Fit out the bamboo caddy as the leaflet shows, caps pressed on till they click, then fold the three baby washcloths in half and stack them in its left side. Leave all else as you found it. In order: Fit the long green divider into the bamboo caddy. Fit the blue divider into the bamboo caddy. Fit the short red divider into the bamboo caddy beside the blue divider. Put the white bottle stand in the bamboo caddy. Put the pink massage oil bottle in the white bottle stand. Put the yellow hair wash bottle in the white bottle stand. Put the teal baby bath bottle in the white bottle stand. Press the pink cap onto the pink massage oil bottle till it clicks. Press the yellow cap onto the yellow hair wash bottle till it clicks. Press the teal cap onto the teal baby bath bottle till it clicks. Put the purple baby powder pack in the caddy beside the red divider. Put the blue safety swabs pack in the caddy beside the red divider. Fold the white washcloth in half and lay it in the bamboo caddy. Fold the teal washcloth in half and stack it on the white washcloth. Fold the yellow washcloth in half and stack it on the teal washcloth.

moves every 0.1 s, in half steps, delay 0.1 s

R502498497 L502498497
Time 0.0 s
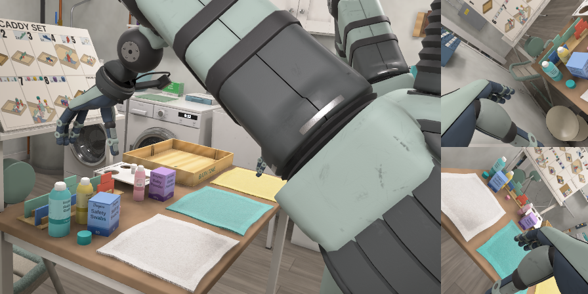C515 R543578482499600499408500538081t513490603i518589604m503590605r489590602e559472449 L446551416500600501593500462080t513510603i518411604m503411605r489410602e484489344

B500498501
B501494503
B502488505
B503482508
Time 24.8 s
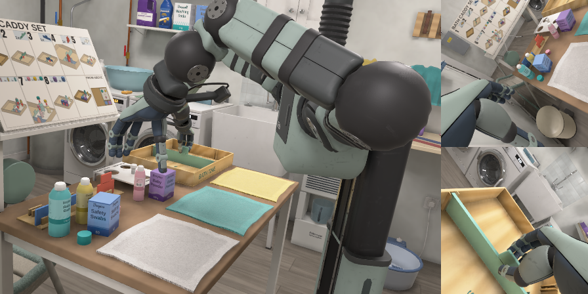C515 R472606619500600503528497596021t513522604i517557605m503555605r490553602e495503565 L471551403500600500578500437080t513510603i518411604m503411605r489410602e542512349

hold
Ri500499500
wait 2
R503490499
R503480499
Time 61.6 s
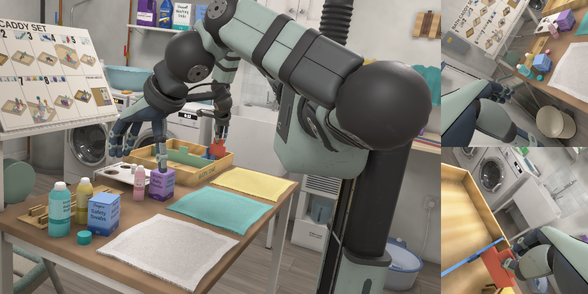C515 R505595626500600504513496599000t514532604i518545605m505542605r489538601e510485570 L471551403500600500578500437080t513510603i518411604m503411605r489410602e542512349

R503508499
R503508499m499490495r501496498
R503508499
R502508501i497478487m500492496
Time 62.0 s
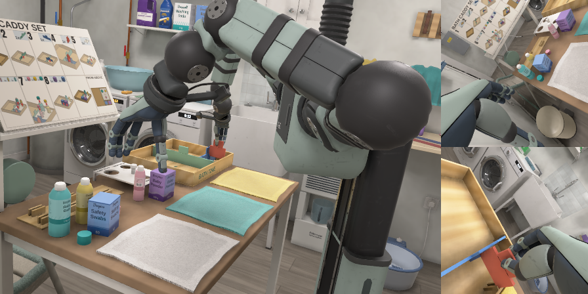C515 R506597626501600504513496599000t514532604i518545605m503542605r491538602e509486571 L471551403500600500578500437080t513510603i518411604m503411605r489410602e542512349

R502510501m501499499r500496498
R501510498
R501508498t499533480m500493496r501495497
R503508499m501493497r502493496
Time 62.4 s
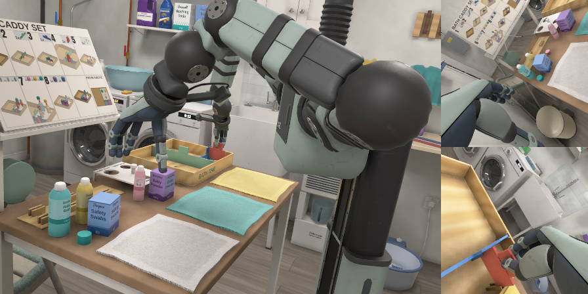C515 R505599626501600504513496599000t514533604i518545605m503543605r490539602e508488572 L471551403500600500578500437080t513510603i518411604m503411605r489410602e542512349

R503508499m501495497
R503510499m501495498r500495497
R501510498m501494497r500496498
R501508498
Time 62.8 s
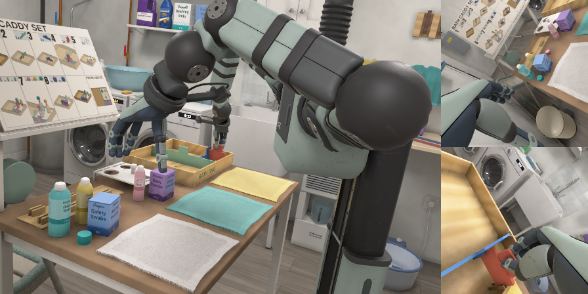C515 R506601626501600504513496599000t514533604i518545605m503543605r490539602e508490573 L471551403500600500578500437080t513510603i518411604m503411605r489410602e542512349

R502508501r501494497
R502510501
R503510499
R503508499m500493496r502493496
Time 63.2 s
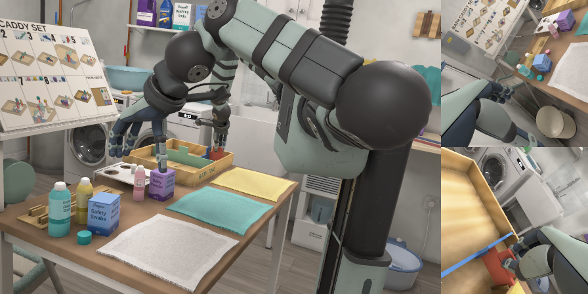C515 R506604626501600504513496599000t514533604i518545605m503542605r489539602e507492573 L471551403500600500578500437080t513510603i518411604m503411605r489410602e542512349

R503508499
R503508499
R503508499m501496498r500496498
R503506499
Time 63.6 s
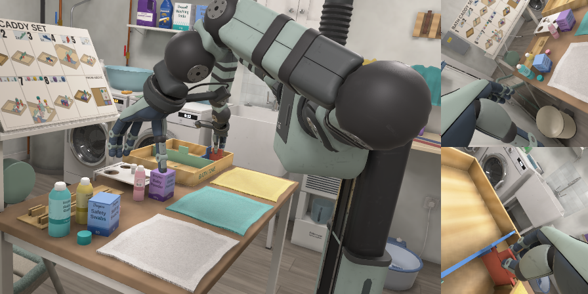C515 R505606626501600504513496599000t514533604i518545605m502542605r491539602e506494574 L471551403500600500578500437080t513510603i518411604m503411605r489410602e542512349

R503506499
Rt499532481m501495498r501494497
R503506499499500502500
R502500501
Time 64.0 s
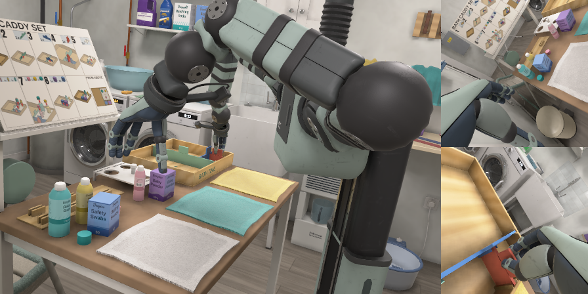C515 R505606626500600504513496599000t514533604i518545605m502542605r490539602e506494574 L471551403500600500578501437080t513510603i518411604m503411605r489410602e542512349

hold
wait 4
R503502499t498518493i498488495m501497499r501497498
Rt500501500i500499500m500499500r500499500
Rt500499500i501501500m500501500r500501500
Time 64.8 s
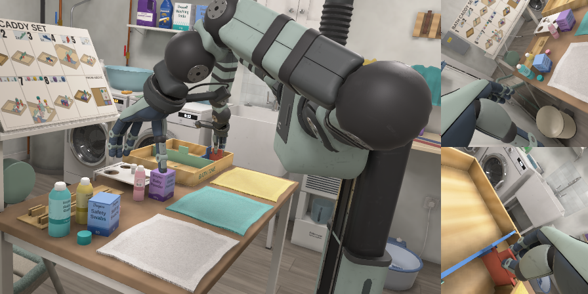C515 R505606626500600504513496599000t514532604i518545605m503542605r490539602e506494574 L471551403500600500578500437080t513510603i518411604m503411605r489410602e542512349

Ri501501500
Rt499500499m500501499r500501500
Ri500501500m500502500r500502500
Rt499496500i500505500m500505500r500506500
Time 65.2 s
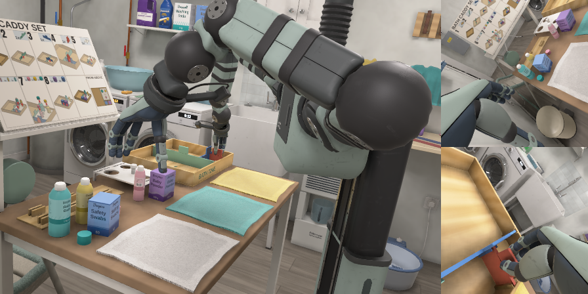C515 R506606626500600504513496599003t514530604i518547606m503544605r490540602e506494574 L471551403500600500578500437080t513510603i518411604m503411605r489410602e542512349

Rt499491500i500509499m500511500r500511500
Rt499489500i499509499m500511500r500514501
Rt499494501i499505500r500510500
Rt500499500m501504500r500507500
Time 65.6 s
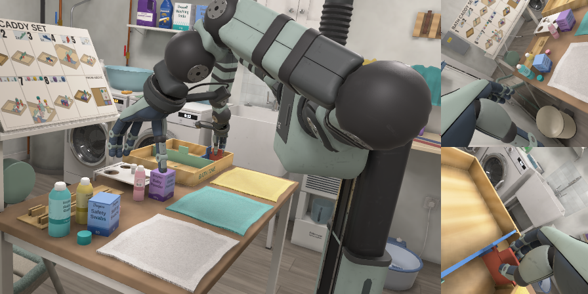C515 R506606626500600503513497599019t513523604i518555605m503553605r490550602e506494574 L471551403500600500578500437080t513510603i518411604m503411605r489410602e542512349

Rt500501500
hold
hold
hold
R503488499i500501500r500501500
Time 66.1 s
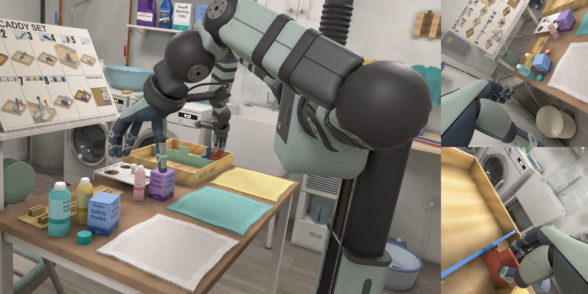C515 R506606626500600504513496599023t513521604i517557605m503557605r490557602e506494574 L471551403500600500578500437080t513510603i518411604m503411605r489410602e542512349

R503478499t500498500i500502500m500502500r500502500
R501468498
R501462498i500502500m500502500r500502500
R494456494t500497501i500503500m500503500r500503500
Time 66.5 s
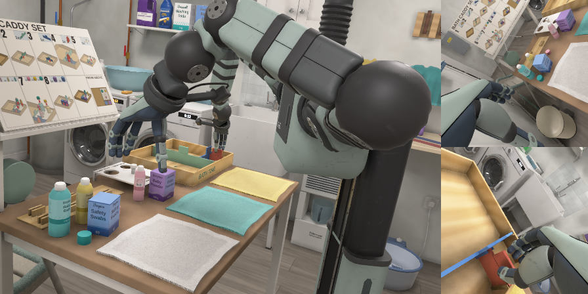C515 R505602626500600504513497599025t513520604i517558605m503558605r490559602e508491573 L471551403500600500578500437080t513510603i518411604m503411605r489410602e542512349

R486456485500496500500i500502500m500502500r500502500
R468468467500484500500t500495500i500505500m500505500r500505500
R450482452498474499500t500499500i500501500m500501500r500501500
R437492442498470499500t500497500i500504500m500504500r500503500
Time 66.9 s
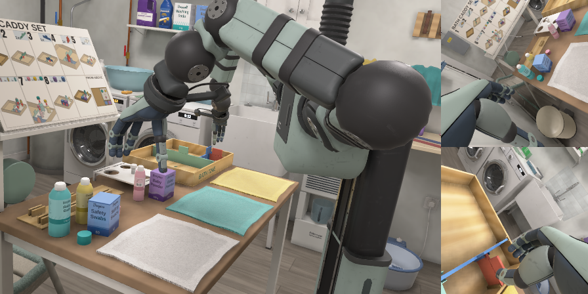C515 R502594622499600503508497600032t512517605i517561605m503561605r490562602e509483568 L471551403500600500578500437080t513510603i518411604m503411605r489410602e542512349

R433496440498468499500t500499500i500501500m500501500r500501500
R434498438498468499500t500496500i500504500m500504500r500504500
R434498438498470499500t500499500i500501500m500501500r500501500
R436498439498470499500t500496500i500503500m500503500r500504500
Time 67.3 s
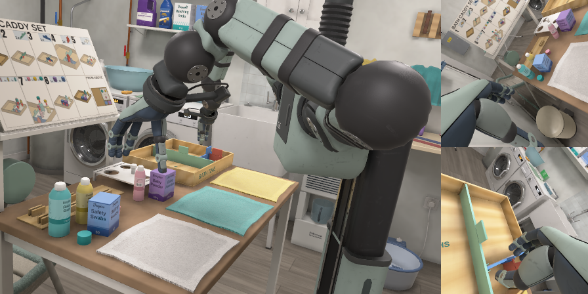C515 R487592609500600502485498599037t512515605i517564606m503565605r490565602e505481559 L471551403500600500578500437080t513510603i518411604m503411605r489410602e542512349

R436498439497468501500t500499500i500501500m500501500r500501500
R436500439497468501500t500496500i500504500m500504500r500504500
R436500439498468499500t500499500i500501500m500501500r500501500
R441502439498468499500t500496500i500504500m500504500r500504500
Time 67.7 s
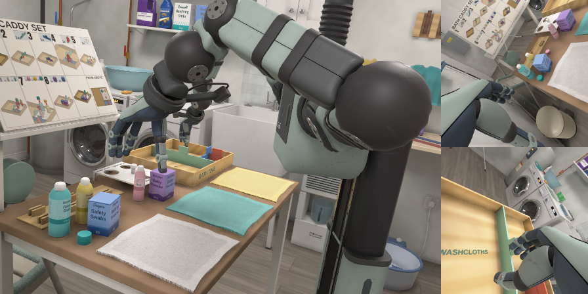C515 R473592595500600501462499592043t512512605i518567606m503567605r489568602e501480552 L471551403500600500578500437080t513510603i518411604m503411605r489410602e542512349

R442502440497470501500t500499500i500501500m500501500r500501500
R444504441499472502500t500495500i500504500m500504500r500504500
R447506441500474500500t501498500i500501500m500501500r500501500
R448508439500476500500t501495500i500504500m500504500r500504500
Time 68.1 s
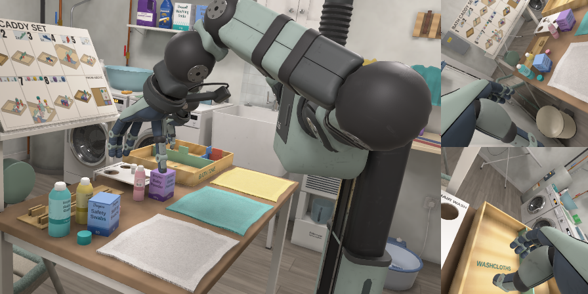C515 R459593582500600500442500581049t512509605i518570606m503570605r489571602e498481546 L471551403500600500578500437080t513510603i518411604m503411605r489410602e542512349

R448510439500476500500t500498500i500502500m500502500r500502500
R451512438500474500500t500495500i500505500m500505500r500505500
R452512439499474502500t500498500i500502500m500502500r500502500
R456510444499474502500t500495500i500505500m500505500r500505500
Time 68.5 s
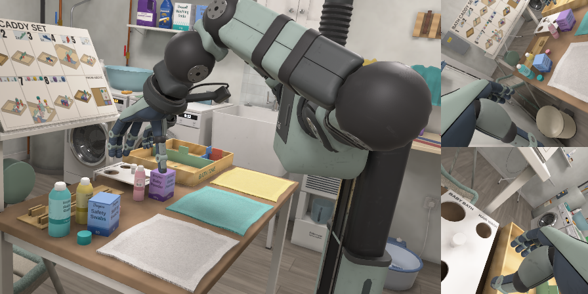C515 R448595568501600501427500569056t513505605i518574606m503574605r489574602e494484539 L471551403500600500578500437080t513510603i518411604m503411605r489410602e542512349

R461510452500478500500t500498500i500502500m500502500r500502500
R470508461500482500500t500495500i500505500m500505500r500505500
R478506471499488502500t500493500i500507500m500507500r500507500
R489502484499492502500t500490499i500509499m500510500r500510500
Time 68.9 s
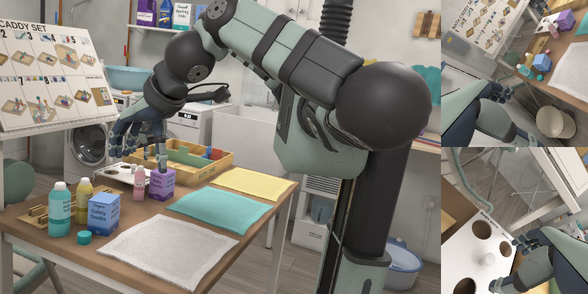C515 R439598557500600501417500556065t513501605i518578606m503578605r489579603e491487534 L471551403500600500578501437080t513510603i518411604m503411605r489410602e542512349

Rt500492499i500508499m500509500r500509499
R502498501500500500500
hold
Rt500499500r500501500
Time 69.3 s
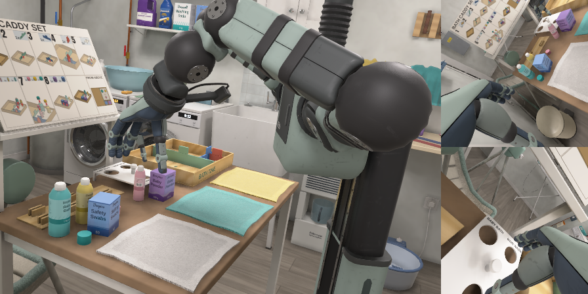C515 R437598555500600500415500553081t512491604i518588605m503589606r489589602e491488533 L471551403500600500578501437080t513510603i518411604m503411605r489410602e542512349

R502500504t500499500
hold
hold
Ri501502499r500493501
Rm501500500r500472498
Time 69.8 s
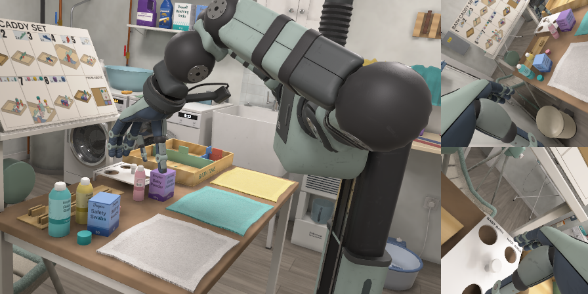C515 R437598555500600500415500553081t512490603i518587605m503589605r489590602e490488533 L471551403500600500578501437080t513510603i518411604m503411605r489410602e542512349

Ri502502499m502500500r501449478
Rr502453458
Rr499474460
Rr500494478
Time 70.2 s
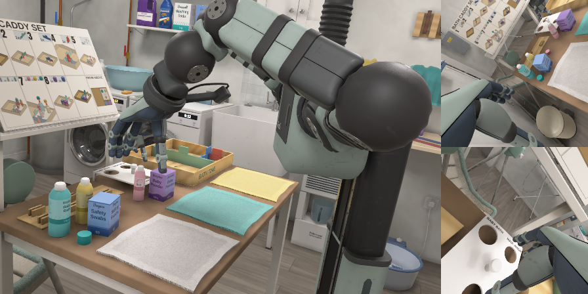C515 R437598555500600500415500553081t512489603i519586605m505589606r491540581e490488533 L471551403500600500578500437080t513510603i518411604m503411605r489410602e542512349

Rr501500491
Rr501500495
R502500501t500501501i500501500
R502502501t500506502i500499500m500497500
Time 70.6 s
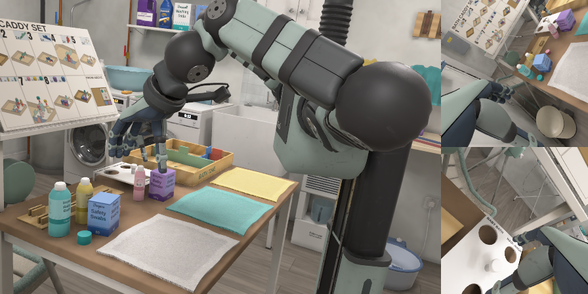C515 R437598555500600500415500553081t512489603i520586605m505589605r491534557e490488533 L471551403500600500578500437080t513510603i518411604m503411605r489410602e542512349

R503506502t500501501i500501500m500499500
R502510504t500503501i500497500m500496500
R502512504t500505500i500496500m500494500
R504512505m500490500
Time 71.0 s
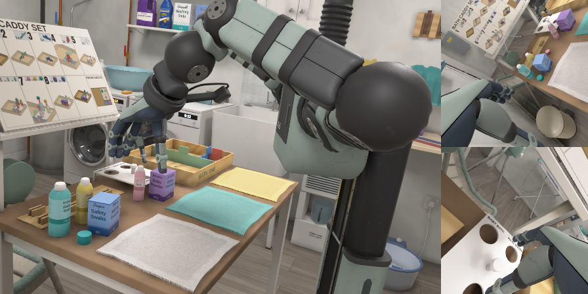C515 R437599555500600500415500553081t513492604i519585606m505587605r491534555e490489534 L471551403500600500578501437080t513510603i518411604m503411605r489410602e542512349

R502514504t500507500i501495500m500489500
R502518504t500505500m500495500
R503522502t500506500i500494500m500496500
R502524501t500508500i500492500m500495500
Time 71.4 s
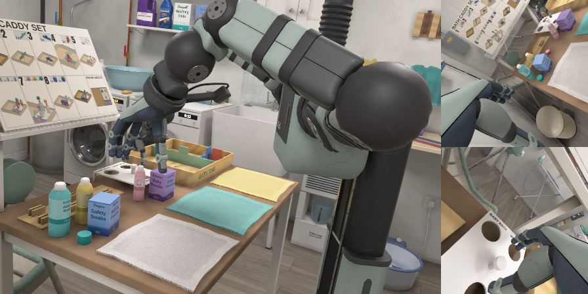C515 R437603556500600500415500553065t513500605i520578606m505576605r491534555e488492534 L471551403500600500578501437080t513510603i518411604m503411605r489410602e542512349

R502524501t500510500i500490500m500492500
R502520501t500510500i500490500m500495500
R502516501t500509500i500496500m500495500
R502512501t500503500i500496500m500495500
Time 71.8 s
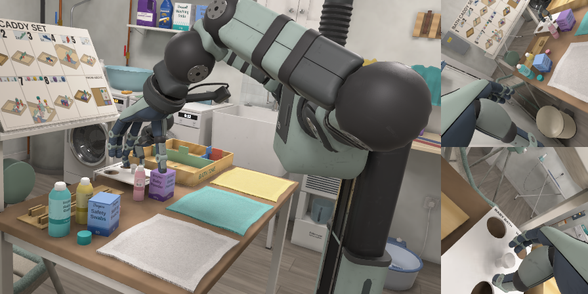C515 R437608556500600500415500553046t513510605i520568606m505569606r491534555e486496534 L471551403500600500578500437080t513510603i518411604m503411605r489410602e542512349

R502508501t500503500i500497500m500495500
R502504501t500503499i500496499m500498499
Rt501514497i499492498m500493498r500500498
Rt500499500i500499500m500499500r500501500
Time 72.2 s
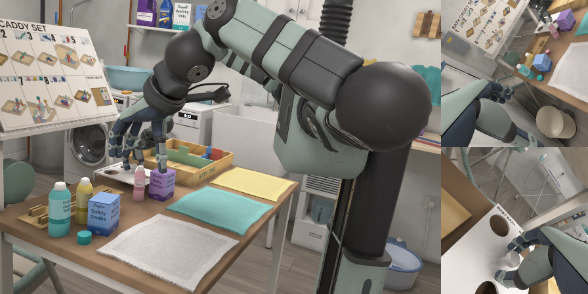C515 R437610556500600500415500553036t513515604i520563605m505564605r491534555e486498534 L471551403500600500578500437080t513510603i518411604m503411605r489410602e542512349

Rt500506500i500497500m500496500r500500499
Rt499498501i500500501m500499501r500500501
Rt500502500i500496500m500496500
Rt500503500i500496500m500496500
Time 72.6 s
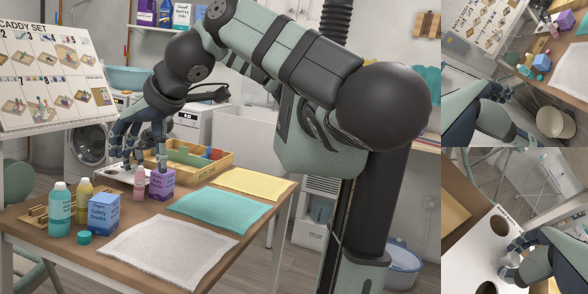C515 R437610556500600500415500553026t513521604i520559605m505560605r491534555e486498534 L471551403500600500578501437080t513510603i518411604m503411605r489410602e542512349

Ri500495500m500495500
Ri500496500m500496500
Rt500503500i500496500m500496500
Ri500495500m501495500
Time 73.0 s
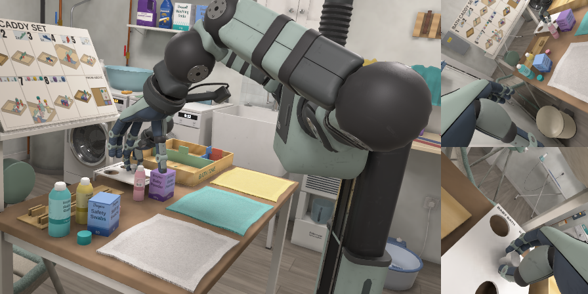C515 R437610556500600500415500553019t513524604i520554605m505555605r492534555e486498534 L471551403500600500578501437080t513510603i518411604m503411605r489410602e542512349

Rt500503500i500495500
Rt500498500i500495500m500495500
Ri500495500m500495500
Ri500499500m500495500
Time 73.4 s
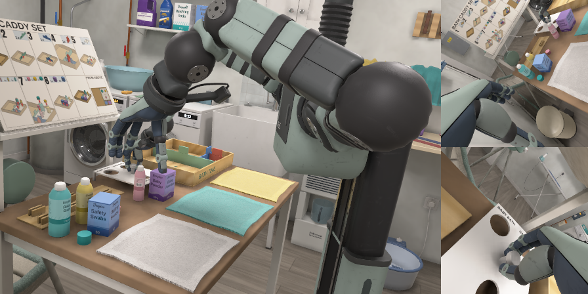C515 R437610556500600500415500553012t513525604i520549605m506550605r492534555e486498534 L471551403500600500578501437080t513510603i518411604m503411605r489410602e542512349

Rm500495500
Rm500495500
Rt501513497i499493498m499495497r500500499
Rt502522492i498488495m499492494r500500497
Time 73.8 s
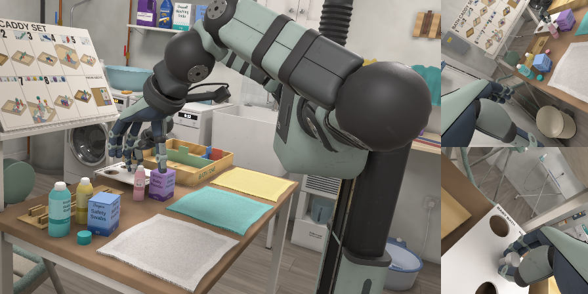C515 R437610556500600500415500553011t513523604i520548605m506545606r492534555e486498534 L471551403500600500578500437080t513510603i518411604m503411605r489410602e542512349

Rt501518495i498491497m499494496
Rt501519494i497489496m499493496
Rt502522491i497487494m499491495r500500498
Rt502523490i497485493m500490494r500500498
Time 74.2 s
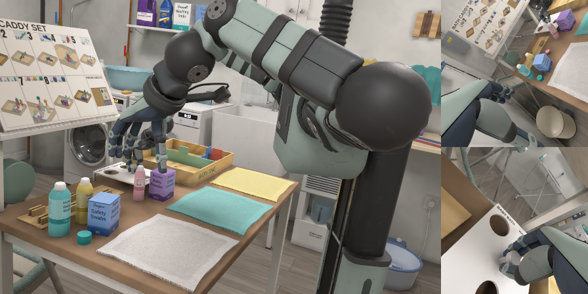C515 R437610556500600500415500553006t513527604i520547606m504544604r492534552e486498534 L471551403500600500578500437080t513510603i518411604m503411605r489410602e542512349

Rt502524489i496483492m501491495r500500498
R503500502498500499500t502523490i494482492m501496498r500500498
Rm501497499r500501498
hold
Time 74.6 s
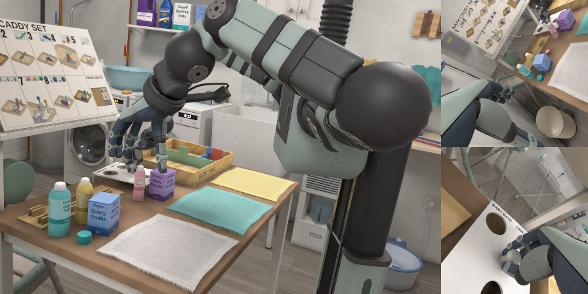C515 R437610556500600500415500553000t512530603i523546605m504538601r492534550e486498535 L471551403500600500578501437080t513510603i518411604m503411605r489410602e542512349

Rt503525488i492480490m500496498r500501498
Rt502522491i491481491m499498500
R499498502t502522490i492480490
Ri493479490r500501499
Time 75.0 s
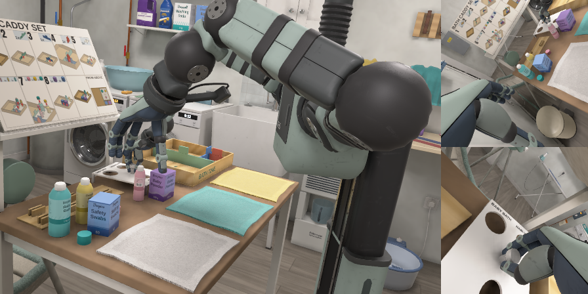C515 R437610556500600500415500553001t514529603i522547606m505538602r491535548e486498535 L471551403500600500578500437080t513510603i518411604m503411605r489410602e542512349

hold
hold
R502498504500502500500
R502496504502504501500t504526488i493477488m500497499
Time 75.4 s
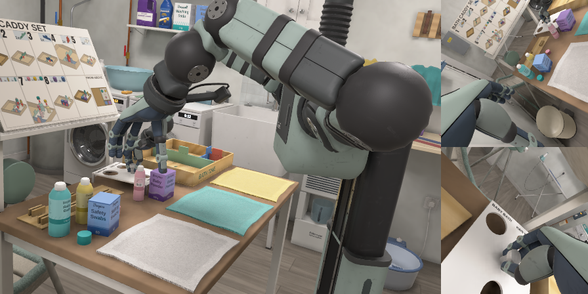C515 R437610556500600500415500553001t512529603i521547606m504538602r491536547e486498535 L471551403500600500578501437080t513510603i518411604m503411605r489410602e542512349

R503494502502506501500t504525489m500498499
R504494500499508502500t504522490i494478489m500499500
R505492499499510502500i493478489
R504490500502510501500
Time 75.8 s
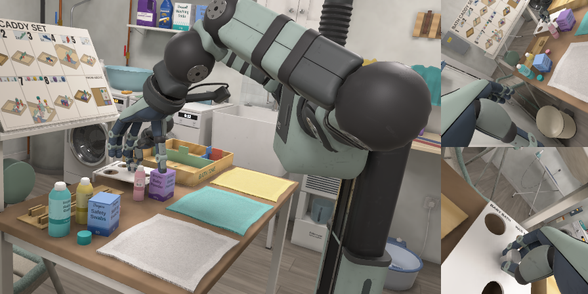C515 R438609556499600500418499557001t512530603i521547606m504538603r491536547e486497534 L471551403500600500578500437080t513510603i518411604m503411605r489410602e542512349

R504486500502506501500
R504484500500504500500
R503482502t504526488i493475487
R502480501500504500500t505529485i493473485m500497499
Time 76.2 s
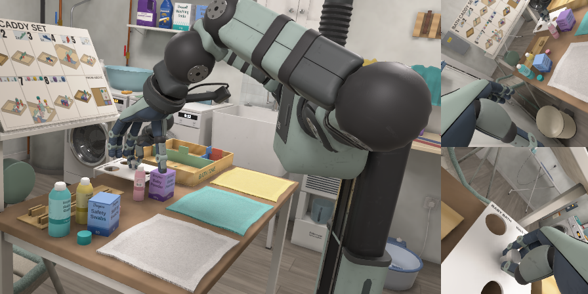C515 R438606556499600501421499561001t513530603i521547606m504538603r491536547e486495533 L471551403500600500578500437080t513510603i518411604m503411605r489410602e542512349

R502480501t506532482i492472483m500495497
R503484499500502500500
R503488502m501496498
R503490502i492472483
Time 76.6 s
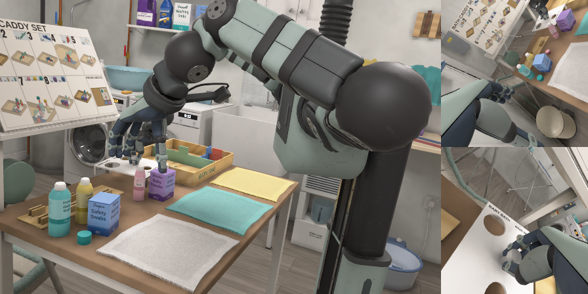C515 R438603556499600501422499563000t511531603i521547606m503537602r491536547e488492532 L471551403500600500578501437080t513510603i518411604m503411605r489410602e542512349

Ri493473484
Rt505530483m500498500
Rm499500501
hold
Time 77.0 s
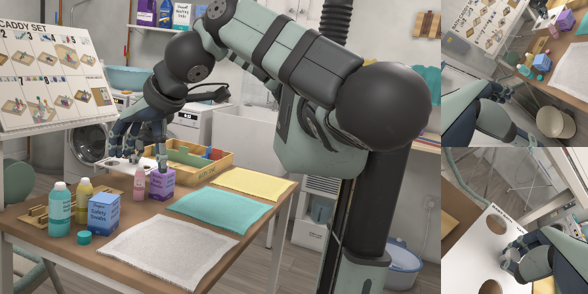C515 R438602556499600501422499563000t514530603i522548606m505537603r491536547e488491532 L471551403500600500578500437080t513510603i518411604m503411605r489410602e542512349

R502496501
R502492501i492470482m500499499
R502486501499500502500
R504480500496500502500
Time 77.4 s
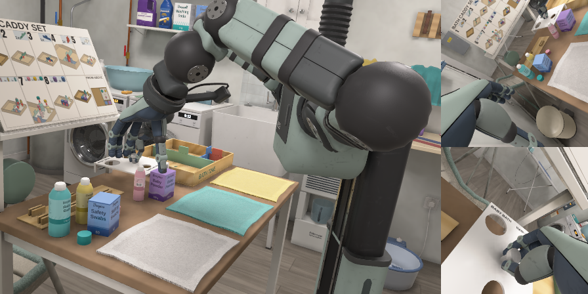C515 R438601556499600501422499563000t513531603i521548606m504538603r491536547e489491532 L471551403500600500578500437080t513510603i518411604m503411605r489410602e542512349

R506476501496498502500i492469481
R505470503498498503500
R503468502498498503500
R504466500496498502500i492470482m501499500
